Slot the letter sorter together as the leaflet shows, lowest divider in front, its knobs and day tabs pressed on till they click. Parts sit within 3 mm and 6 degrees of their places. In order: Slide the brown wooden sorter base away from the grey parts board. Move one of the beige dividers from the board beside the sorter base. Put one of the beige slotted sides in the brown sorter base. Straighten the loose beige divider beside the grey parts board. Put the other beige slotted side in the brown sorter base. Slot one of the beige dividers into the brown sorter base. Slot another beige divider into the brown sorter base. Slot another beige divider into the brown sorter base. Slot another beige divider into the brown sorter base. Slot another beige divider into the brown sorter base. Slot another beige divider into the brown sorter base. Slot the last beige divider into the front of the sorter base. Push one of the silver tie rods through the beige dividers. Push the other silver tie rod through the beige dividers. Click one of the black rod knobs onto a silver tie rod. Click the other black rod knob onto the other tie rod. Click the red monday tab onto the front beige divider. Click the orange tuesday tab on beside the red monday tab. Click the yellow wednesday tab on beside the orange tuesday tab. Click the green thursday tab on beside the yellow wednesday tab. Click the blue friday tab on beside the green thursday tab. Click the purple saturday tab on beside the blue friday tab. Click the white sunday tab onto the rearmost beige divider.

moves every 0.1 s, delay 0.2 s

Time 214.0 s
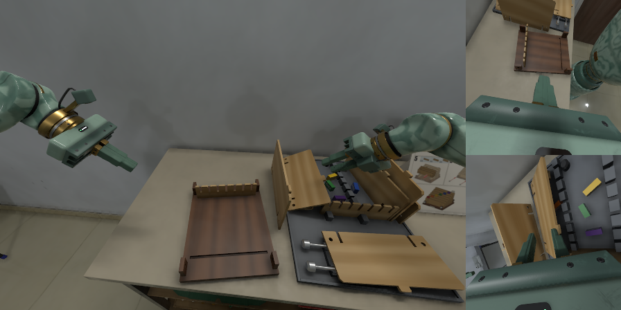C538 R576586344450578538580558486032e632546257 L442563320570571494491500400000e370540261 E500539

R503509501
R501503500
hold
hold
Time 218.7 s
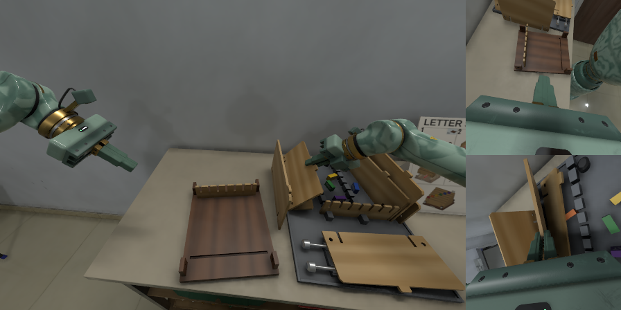C538 R565592353453579540582556486005e625549268 L442563320570571494491500400000e370539261 E500539

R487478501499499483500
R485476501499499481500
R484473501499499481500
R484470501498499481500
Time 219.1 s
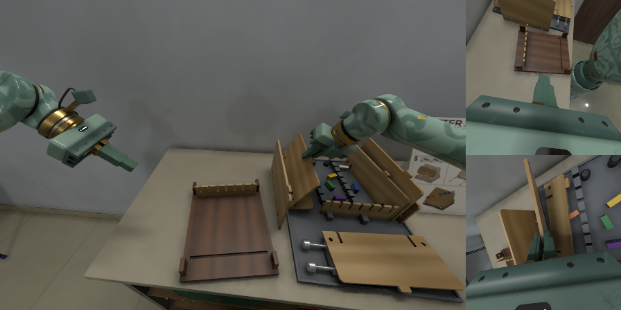C538 R560584354470588538592537487005e620542276 L442563320570571494491500400000e370539261 E500539

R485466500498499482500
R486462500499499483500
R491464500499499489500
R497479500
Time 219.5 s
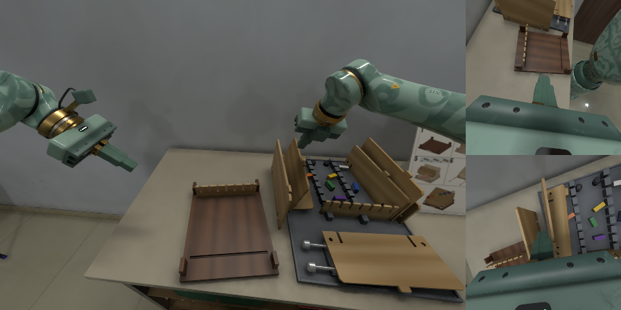C538 R553572355494593535599511488000e609529286 L442563320570571494491500400000e370539261 E500539

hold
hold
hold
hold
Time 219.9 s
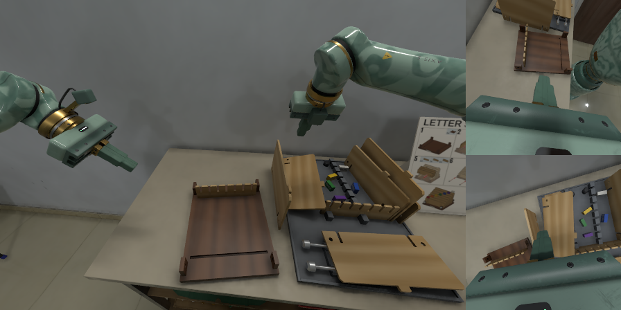C538 R551562355503594534599501489000e603521289 L442563320570571494491500400000e370540261 E500539

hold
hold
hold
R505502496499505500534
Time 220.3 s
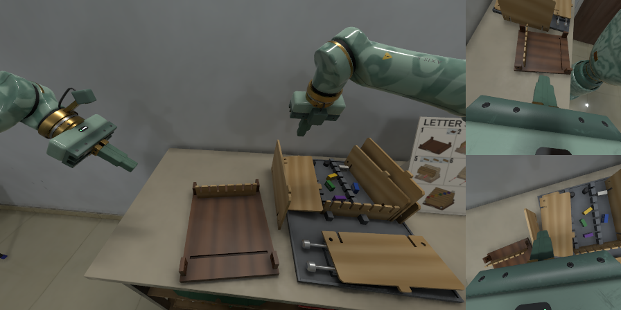C538 R551562355502594534599502489000e603521288 L442563320570571494491500400000e370539261 E500539

R511506491498511500500
R521512483496520501500
R531517476494529502500
R538522470492536503500
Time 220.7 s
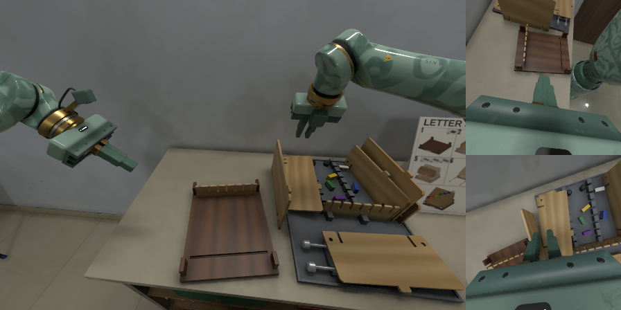C538 R553564354505594533598501482031e604521288 L442563320570571494491500400000e370539261 E500539

R540524467491540504500
R541526465492542506500
R541526465493543507500
R540525466494542508500
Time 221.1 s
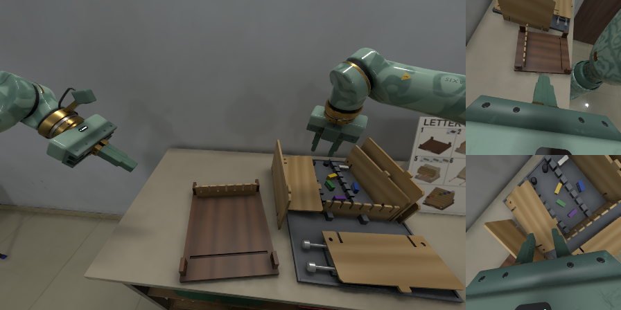C538 R567572342513597519579501438034e612525282 L442563320571571494491500400000e370539261 E500539

R538524467495541508500
R535523470497538508500
R531520474498534507500
R522514481499525505500
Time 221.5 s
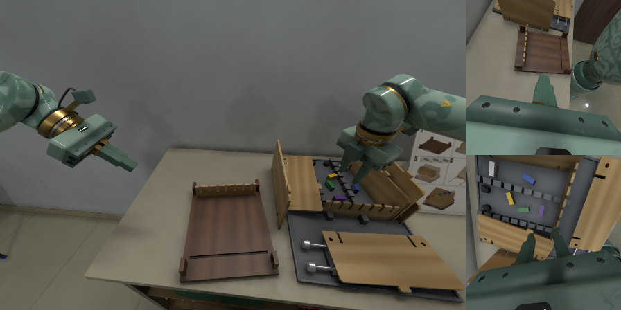C538 R584583328509600503529500404034e624533270 L442563320571571494491500400000e370539261 E500539

R513509488499515504500
R506504495500507502500
hold
hold
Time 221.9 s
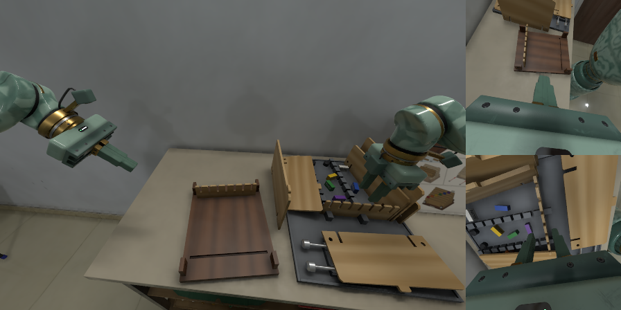C538 R594590320501600499491500400034e631538259 L442563320570571494491500400000e370540261 E500539

hold
R500505499500500500500
R501512499
R502520498501501500500
R501524499
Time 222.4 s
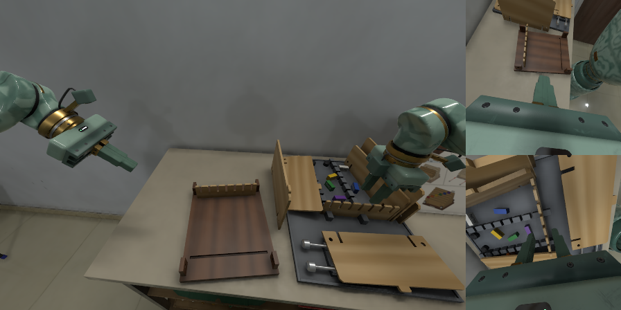C538 R595591320500600500489500401034e632538258 L442563320570571494491500400000e370539261 E500539

R501523499
R500520499
R500517499
R500513499
